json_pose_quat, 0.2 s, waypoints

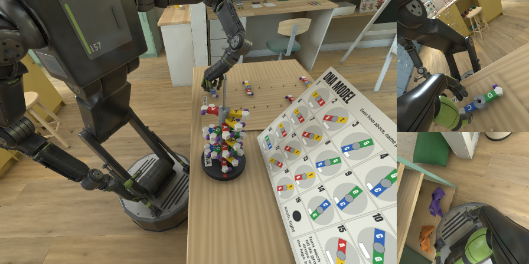R 120 -143 545, 10 87 -48, 43 -47 -77, 96, tips 15 -12 123, 21 106 124, 4 106 125, -13 107 122, -28 104 102. L 268 307 849, -5 7 -100, 81 58 0, 30, tips 15 -24 125, 24 -70 126, 7 -69 125, -10 -40 66, -21 -39 60. Base. Camera 620 -331 1307, -41 57 -71, 85 52 -8
{"right": {"position": [0.120, -0.143, 0.545], "rotation": [0.486, -0.844, -0.165, -0.155], "gripper": 0.096, "thumb": [0.015, -0.012, 0.123], "index": [0.021, 0.106, 0.124], "middle": [0.004, 0.106, 0.125], "ring": [-0.013, 0.107, 0.122], "little": [-0.028, 0.104, 0.102]}, "left": {"position": [0.268, 0.307, 0.849], "rotation": [0.037, -0.456, -0.889, -0.020], "gripper": 0.030, "thumb": [0.015, -0.024, 0.125], "index": [0.024, -0.070, 0.126], "middle": [0.007, -0.069, 0.125], "ring": [-0.010, -0.040, 0.066], "little": [-0.021, -0.039, 0.060]}, "base": [0.000, 0.000, 0.000]}

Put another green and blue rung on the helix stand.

{"right": {"position": [0.121, -0.144, 0.545]}, "left": {"position": [0.268, 0.307, 0.825], "rotation": [0.036, -0.457, -0.889, -0.020], "gripper": 0.029, "thumb": [0.015, -0.025, 0.124], "ring": [-0.010, -0.040, 0.065]}}
